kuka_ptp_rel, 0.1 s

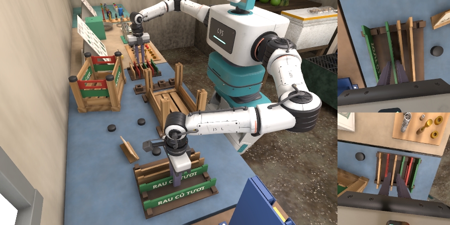R joints 113 76 -120 98 -86 81 -71, 424 -454 89, 0 0 -100, -100 -2 0, 20. L joints 87 61 -100 87 89 -77 27, 488 394 29, 0 0 -100, 2 -100 0, 20. Torso joints 341. Base. Camera 632 771 667, -24 -73 -64, -95 31 -1

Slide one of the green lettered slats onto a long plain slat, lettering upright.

R: PTP_REL {A1 -0.04, A2 -0.04, A3 -0.02, A4 -0.04, A5 0.00, A6 -0.05, A7 0.00}
L: PTP_REL {A1 -0.10, A2 -0.07, A3 0.02, A4 -0.14, A5 0.00, A6 -0.02, A7 0.43}
L: GRIP(0.0)
